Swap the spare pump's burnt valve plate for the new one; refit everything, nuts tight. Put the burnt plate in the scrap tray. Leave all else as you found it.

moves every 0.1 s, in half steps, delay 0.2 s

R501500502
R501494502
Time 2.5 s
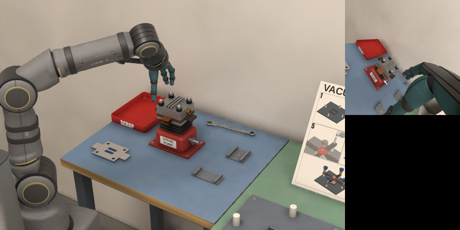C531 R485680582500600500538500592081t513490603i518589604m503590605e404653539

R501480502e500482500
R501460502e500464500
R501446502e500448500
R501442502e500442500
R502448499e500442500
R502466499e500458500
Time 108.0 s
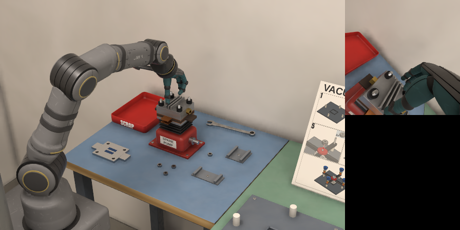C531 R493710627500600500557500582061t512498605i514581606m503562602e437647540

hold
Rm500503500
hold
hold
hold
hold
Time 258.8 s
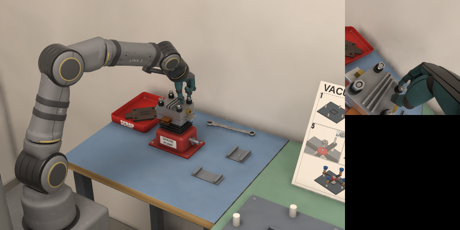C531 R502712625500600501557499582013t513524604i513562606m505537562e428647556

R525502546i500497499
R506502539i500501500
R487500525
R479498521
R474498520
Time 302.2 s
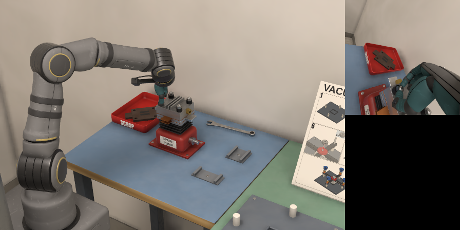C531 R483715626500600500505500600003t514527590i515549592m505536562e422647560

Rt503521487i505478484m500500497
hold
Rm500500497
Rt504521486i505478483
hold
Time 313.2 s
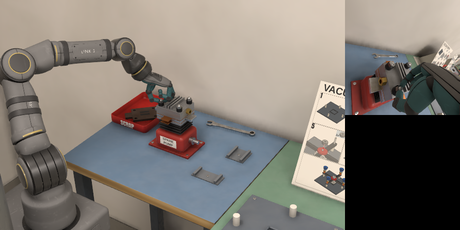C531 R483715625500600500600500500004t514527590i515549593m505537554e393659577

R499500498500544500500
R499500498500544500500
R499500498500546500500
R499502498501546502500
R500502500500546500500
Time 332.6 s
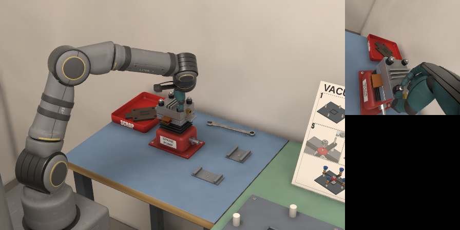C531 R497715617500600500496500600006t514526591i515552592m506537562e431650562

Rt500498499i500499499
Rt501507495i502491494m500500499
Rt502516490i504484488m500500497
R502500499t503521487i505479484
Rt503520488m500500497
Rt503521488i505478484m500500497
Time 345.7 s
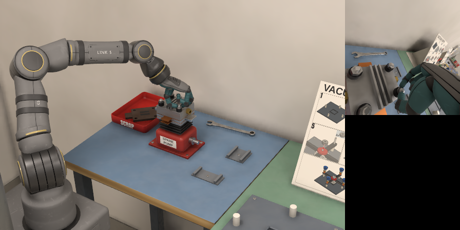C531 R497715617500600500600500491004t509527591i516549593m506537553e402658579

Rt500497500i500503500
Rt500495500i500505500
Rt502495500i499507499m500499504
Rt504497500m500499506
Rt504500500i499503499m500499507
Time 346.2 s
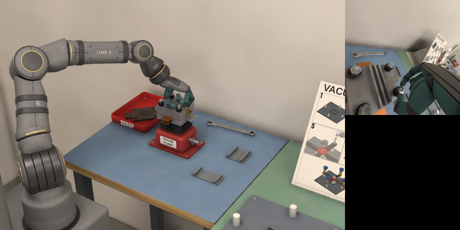C531 R496715616500600500600500490010t509523591i516553593m506537553e402658579

Rt503501500m500500505
Ri499500500m500500504
R500498500
hold
hold
R502498499
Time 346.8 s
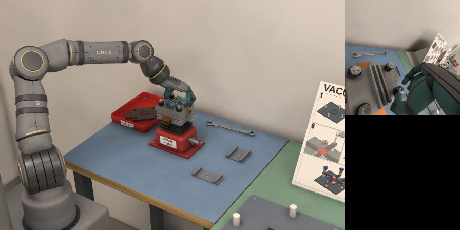C531 R496715616500600501600500490012t514522591i514557592m506536562e402658579

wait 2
R502484499
R501470502500496500500
R500462509500478500500
R497468517500458500500
R494480527500436500500
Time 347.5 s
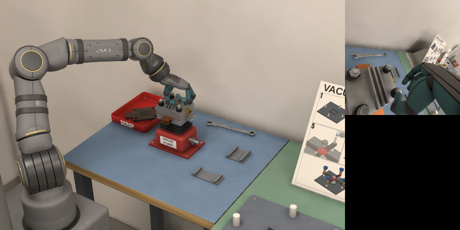C531 R496712617500600501600500491012t514522591i514557592m506536562e402658578

R491492535500422500500
R492498536500412500500
R491500539501408502500
R491500539503408501500
R491498539502408499500
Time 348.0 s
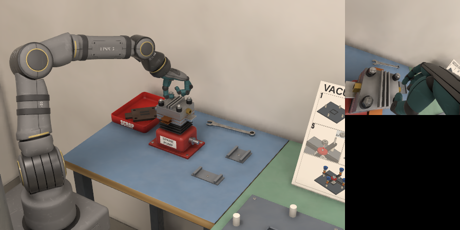C531 R495709622499600500593501536012t514522591i514557592m506536562e407650568

R490496537502408499500
R490498537502408499500
R491500539503408501500
R491502539503408501500
R491502539503412501500e552530538
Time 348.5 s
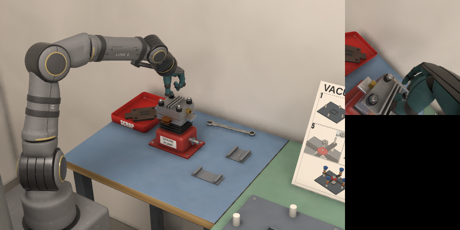C531 R493709630500600499555501583012t514522591i514557592m506536562e419647561

R491506535503418501500
R493512529503432501500
R496520521501450502500
R499528512501470502500
R500532504
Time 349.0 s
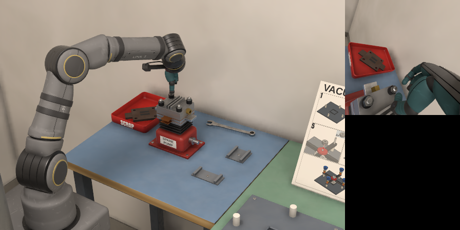C531 R491710637500600499503501600012t514522591i514557592m506536562e429652566

R498526501
hold
hold
hold
hold
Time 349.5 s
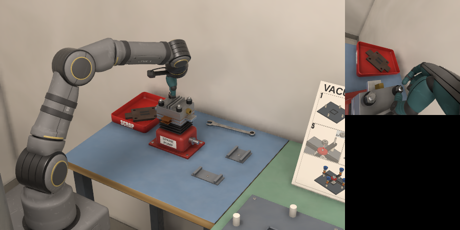C531 R491715638500600500494500600012t514522591i514557592m506536562e432654569

R502500499t501502500i501497500
Rt501505500i501495500
Ri501495500
Ri500495500
Rt500499500i500495500
Rt499497500i500495500
Rt500497500
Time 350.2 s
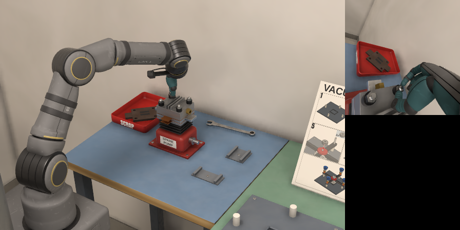C531 R491715638500600500494500600006t515526591i515552592m506536562e432654569

Rt501508496i502493495m500500499
Rt502517492i503486490m500500497
Rt503523487i505481485
Rt503520488m500500497
Rt503522487i504480485m500500497
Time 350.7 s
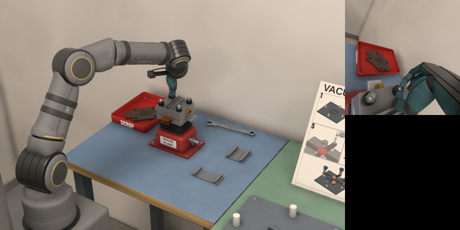C531 R491715638500600500494500600003t515527590i516548591m506536560e432654569

Ri505479484
Rm500500497
R500500500500506500500
R502500499500520500500
R502500499500532500500t503521486i505479483m500500498
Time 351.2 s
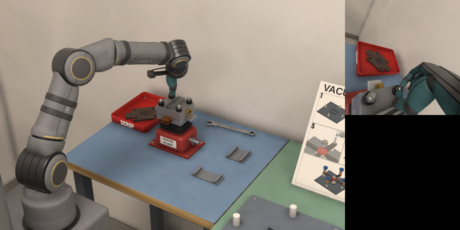C531 R491715638500600500494500600003t515527591i515548592m506536556e432654569

R502500499500540500500
R502500499500544500500
R502500499500546500500m500501499
R500500500500546500500
R500500500502544499500
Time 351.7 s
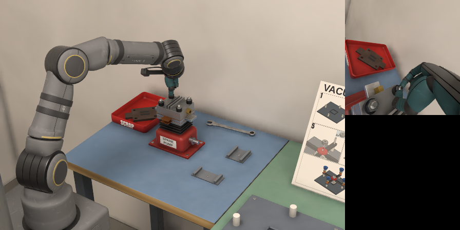C531 R491715637500600500516500599003t515527591i515548592m506536554e428652567

R500500500502544499500
R500500500500544500500
R500500500500546500500
R500500500500546500500
R500502500500546500500
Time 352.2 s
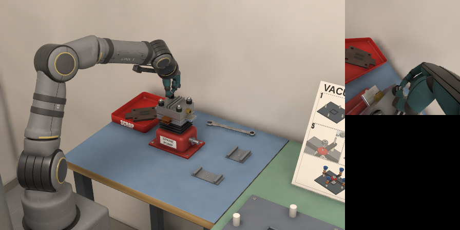C531 R491715637500600500545500589003t514527591i515548592m506537553e423650566

R500502500500544500500e463506519
R500502500500544500500
R500502500500544500500
R500502500500546500500
R500502500500546500500
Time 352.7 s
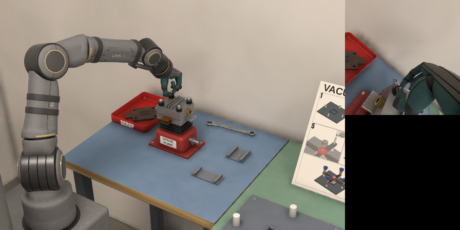C531 R491715637500600500570500572003t513527591i516548592m506537553e416650568

R500502500500546500500
R500502500498546501500
R500500500498546501500
R500500500500546500500
R500500500499546498500
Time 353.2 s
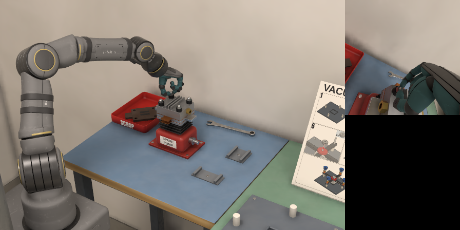C531 R491715637499600501588500547003t513527591i516548592m506537553e409654574

R500500500499546498500
R500502500500546500500
R500502500500546500500
R500502500500546500500
R500502500498546501500
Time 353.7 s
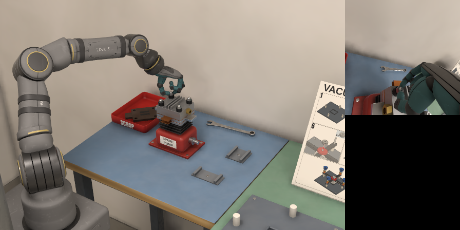C531 R491715637500600501598500519003t511527591i516548592m506537553e403660582

R500502500498546501500t508522485m500501499
R500502500498546501500
R499502503500544500500
R500502504500544500500e512544532
R498502505500544500500
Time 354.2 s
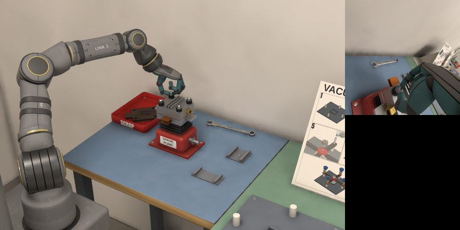C531 R491715636500600500599500488003t510527591i515547592m506538553e403668588

R502500504500488500500t510522485i505482486e497490493
hold
hold
hold
hold
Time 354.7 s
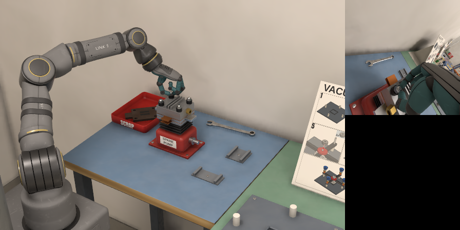C531 R491715635500600501598500480000t510529590i516545591m506538552e403670590

hold
R501502502500500500500
hold
hold
R502500505t509520485i504484487
hold
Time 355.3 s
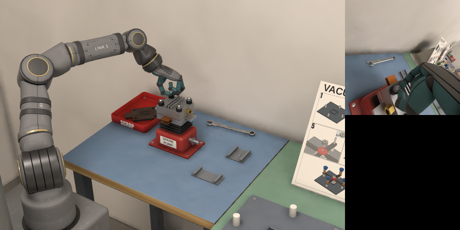C531 R491715635500600501598500483000t511529590i516544591m506538552e402669589

Rt510524483i505481486
Rt508520487i504484489
R500500511t503508496i501494496
R499500513498496501500t500499499i500501499
R500500515t500498499i500502499
Rt501497500i500502500
Rt502498500i500502500
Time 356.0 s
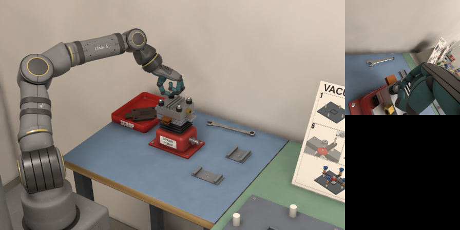C531 R491715635500600501599500483000t510529590i516545591m506538552e402669589

Rt502496500i499505500m500500501
Rt503492500i498511499m500499504
Rt504492501i499512500m500500505
Rt502497500i499506500m500500505
Rt501502500i500501501m499500505
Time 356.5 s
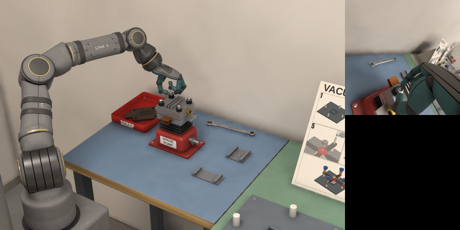C531 R491715636500600500599500484012t512521591i515554591m506538555e403669589

hold
R501500502m500499504
R500500504
R498500510
hold
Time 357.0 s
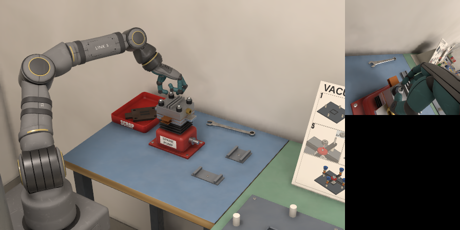C531 R491715636500600500599500484013t514522591i514557592m505537561e403669589

hold
hold
hold
R502500499500472500500
R504500498500442500500
R503502497501418502500
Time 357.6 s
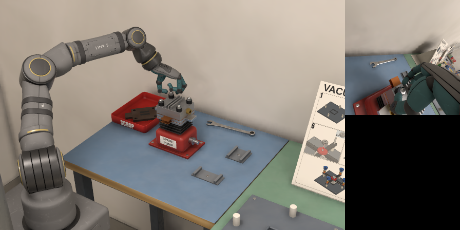C531 R490715638500600500599500484013t514522591i514557592m506537562e403670590

R504502494500410500500
R502502495500408500500
R502502495500412500500
R503498497502434499500
hold
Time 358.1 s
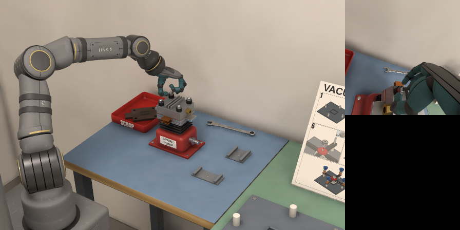C531 R491716637499600499593501537013t514522591i514557592m506537562e405658580

hold
hold
hold
hold
Rt501504500i501495500
hold
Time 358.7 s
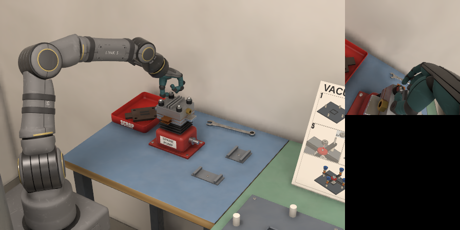C531 R491715637500600500582500557013t514522591i514557592m506537562e411652572

Ri500495500
Rt500502500i500495500
Rt499497500i500495500
Ri501495500
Rt500499499i500499499
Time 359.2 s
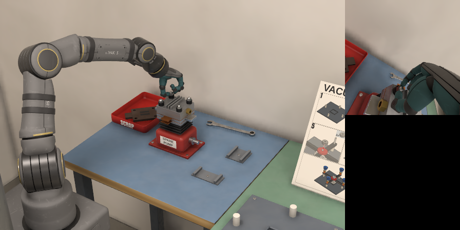C531 R491715637500600500582500557006t515525591i515551592m506537562e411652572

Rt501509496i502492495m500500499
Rt502518492i503485489m500500497
Rt503522488i505480484
Rm500500497
Rt503521487i504480485m500500497
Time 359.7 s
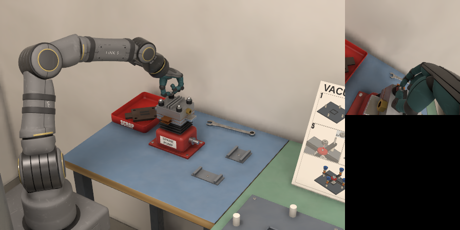C531 R491715637500600500582500557004t515526590i516549592m506537561e411652572

hold
Rm500500497
R500500500500506500500
R500502500500520500500
R500502500500532500500m500500498
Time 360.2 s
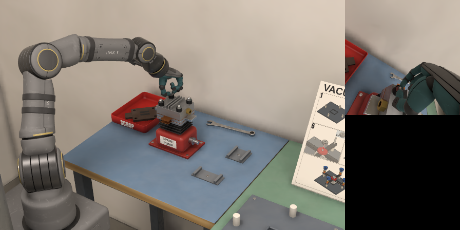C531 R491715637500600500582500557003t514527590i516548592m506537556e411652572

R500502500500540500500
R500500500500544500500
R499500498500546500500t505521486m500501498
R501502497500546500500e470542544
R501502497500546500500
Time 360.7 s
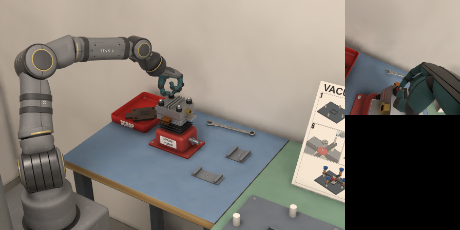C531 R491715637500600500593500538003t512527590i516548592m506537554e407655576

R501502497500546500500
R501502497500548500500
R501502497500548500500
R501502497498548501500
R500502496498546501500
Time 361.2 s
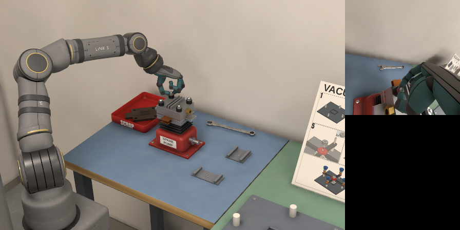C531 R491715637500600501600500508003t510527591i516548592m506538553e403663584

R500502496498546501500t510521485
R500504496500546500500
R500504496500548500500
R500504496500548500500
R501498497500494500500t512522484
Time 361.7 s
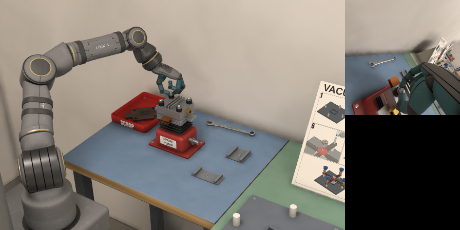C531 R491715637500600500598500478003t508528591i516548592m506538553e403670590

hold
hold
R501500497500490500500
Rt513522484
hold
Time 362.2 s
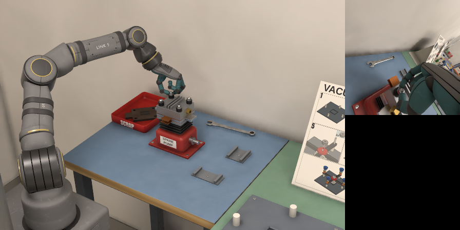C531 R491715637500600501598500478003t508528591i516548593m506538553e404671590

Rt510517490i502484489
R501498497t503505498i500495498
Rt500499500i500501500
Rt500498500
Rt500497500i500503500
Rt500497500i500503500
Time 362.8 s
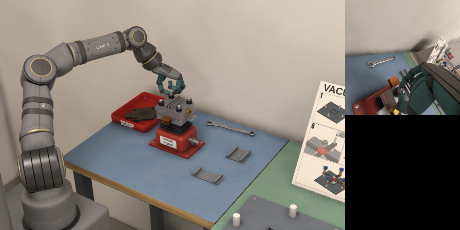C531 R491715637500600501598500479004t507527591i516548593m506538553e404670590

Rt501495500i499507500m500499502
Rt504496500i499507499m500499505
Rt505498500i498505499
Rt505500500i499502499m500500505
Rm500500505
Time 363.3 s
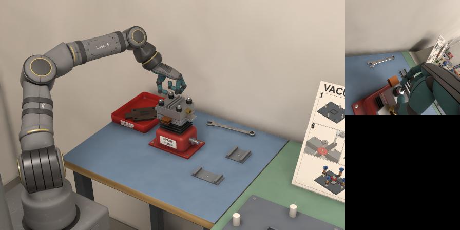C531 R491715637500600501598500478012t509522591i516555593m506537555e404670590

hold
R500498500t501500500
Rm500500501
hold
R502498499
hold
